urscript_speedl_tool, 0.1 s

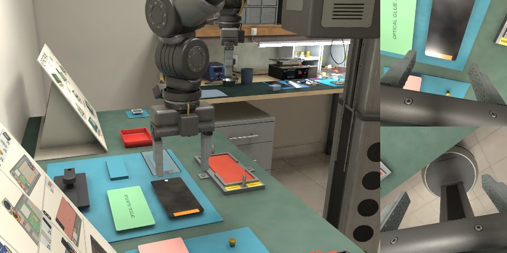R 114 181 1095, 0 100 0, 6 0 100, 110. L -14 294 634, 0 100 0, 95 0 33, 80. Camera 390, 0 32 95, 100 0 0

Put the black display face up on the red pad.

speedl(in_tool([0.000, 0.000, 0.000, 0.00, 0.00, 0.00]), a=5) # right
rq_move(0) # right
speedl(in_tool([0.063, -0.005, 0.050, -0.01, 0.01, -0.08]), a=5) # left
rq_move(69) # left
